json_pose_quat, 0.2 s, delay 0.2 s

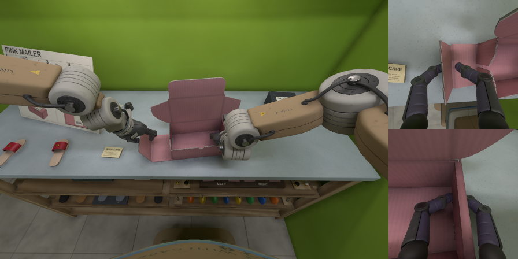R 502 -114 16, 74 -1 -67, 3 -100 4, 3, tips 0 -7 142, 0 13 145. L 443 175 59, 37 -16 -92, 11 -97 21, 17, tips 0 12 146, 0 -22 147. Base. Head 0 50. Camera 98 0 529, 64 0 -77, 0 -100 0
{"right": {"position": [0.502, -0.114, 0.016], "rotation": [0.015, 0.915, 0.020, 0.404], "gripper": 0.003, "thumb": [0.000, -0.007, 0.142], "index": [0.000, 0.013, 0.145]}, "left": {"position": [0.443, 0.175, 0.059], "rotation": [0.096, 0.976, 0.072, 0.180], "gripper": 0.017, "thumb": [0.000, 0.012, 0.146], "index": [0.000, -0.022, 0.147]}, "base": [0.000, 0.000, 0.000], "head": [-0.001, 0.873]}

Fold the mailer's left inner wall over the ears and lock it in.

{"right": {"position": [0.500, -0.112, 0.008], "rotation": [0.011, 0.915, 0.022, 0.402], "gripper": 0.000, "thumb": [0.000, 0.002, 0.138], "index": [0.000, -0.013, 0.132]}, "left": {"position": [0.444, 0.170, 0.075], "rotation": [0.076, 0.979, 0.071, 0.178], "gripper": 0.008, "thumb": [0.000, 0.005, 0.146], "index": [0.000, -0.019, 0.146]}}
